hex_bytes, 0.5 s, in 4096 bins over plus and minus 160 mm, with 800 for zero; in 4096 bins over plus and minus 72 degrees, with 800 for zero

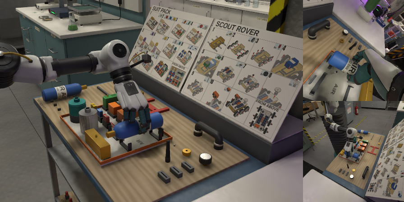R -44 473 860, -2 100 7, 55 7 -83, 42, tips 15 18 124, 23 75 125, 6 75 125, -10 43 56, -22 42 51. Base. Camera 535, 0 42 91, 100 0 0

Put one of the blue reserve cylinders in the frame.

7F681592B80581280DB75800800800800800800800800800800800800800800800800800800
